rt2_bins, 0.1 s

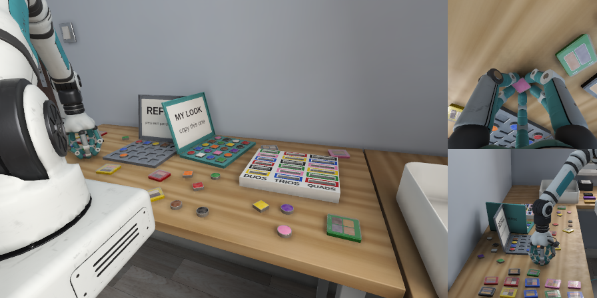R 485 433 15, 0 0 -100, 96 -28 0, 29, tips 0 -23 147, 21 -7 147, 13 18 147, -13 18 147, -22 -7 147. Base. Camera -74 -318 333, 86 33 -38, 34 -94 -4

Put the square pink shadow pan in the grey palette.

0 128 128 128 128 128 128 233 128 131 127 128 128 127 127 126 127 129 126 127 129 129 127 128 128 128
